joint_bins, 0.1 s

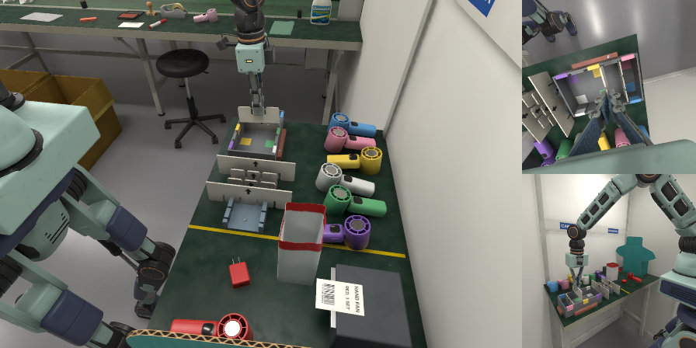R joints -60 44 -18 93 14 42 36, 415 397 911, 7 0 -100, -1 100 0, 2. Torso joints 398. Base. Camera 555 -301 1362, -14 70 -71, 98 18 -1

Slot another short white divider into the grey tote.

128 129 128 128 128 127 128 0 128 128 128 128
